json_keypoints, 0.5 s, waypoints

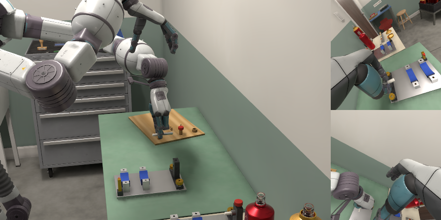R 700 -123 523, 0 0 -100, 100 0 0, 119, tips 21 -14 152, 30 130 154, 6 130 155. L 719 -117 190, 1 1 -100, -28 96 1, 3, tips 21 -40 153, 24 -73 155, 9 -55 79. Camera 699 -1644 892, 3 93 -37, 100 -3 -2
{"right": {"points": [700.6, -122.8, 643.1, 630.8, -122.6, 523.3, 769.8, -122.8, 522.9], "thumb": [21.3, -13.6, 151.9], "index": [29.9, 129.6, 153.6], "middle": [5.7, 130.3, 154.5]}, "left": {"points": [718.4, -119.1, 310.4, 715.7, -106.3, 190.6, 722.3, -128.6, 190.3], "thumb": [21.3, -40.4, 153.1], "index": [23.9, -72.8, 155.2], "middle": [8.5, -55.3, 79.4]}}

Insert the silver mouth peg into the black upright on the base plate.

{"right": {"points": [700.2, -121.6, 643.2, 630.7, -121.5, 523.2, 769.7, -121.6, 523.2]}, "left": {"points": [706.7, -175.7, 231.7, 704.8, -165.2, 111.7, 710.4, -184.4, 111.6], "thumb": [22.6, -54.4, 148.9], "index": [26.1, -57.3, 150.0], "middle": [8.5, -54.9, 79.4]}}
